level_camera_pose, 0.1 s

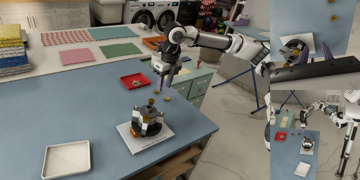R 152 415 597, 0 100 -1, 82 0 58, 40. Base. Camera 582, 4 60 80, 100 -7 0
R538604399500600499582500558040 B500500500

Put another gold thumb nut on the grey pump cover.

R544607411501600500553500585040
